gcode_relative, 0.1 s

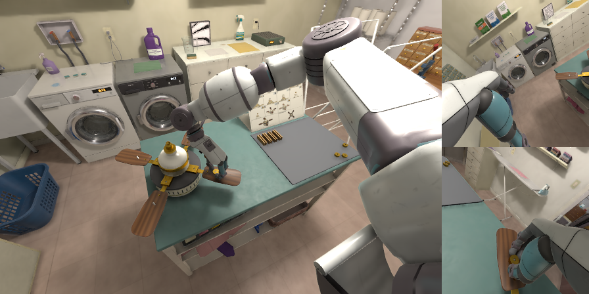R 531 -188 122, 0 0 -100, -92 -38 0, 20, tips 21 37 153, 34 77 155, 9 78 155. L 454 477 559, 0 0 -100, -100 0 0, 119, tips 21 14 152, 30 -130 154, 6 -130 154. Base. Head -25 46. Camera 149 -34 686, 63 -29 -72, -42 -91 0

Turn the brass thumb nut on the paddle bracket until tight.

T1 G91 G1 X0.0 Y0.0 Z0.0 A0.2 B0.0 C-4.5 S14.5
T1 M100 (index) 0.1 2.1 -0.8
T1 M100 (middle) 0.0 -1.2 0.1
